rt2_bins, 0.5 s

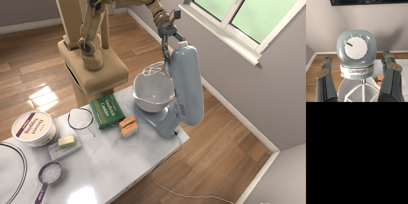R 469 187 1354, 90 1 -43, 2 -100 1, 106, tips 0 -64 122, 10 62 123, -10 63 123. Camera 753 -235 1707, -36 46 -81, 59 78 19

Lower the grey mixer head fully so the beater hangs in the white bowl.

0 146 128 122 129 125 128 0 128 128 128 128 128 128 128 128 128
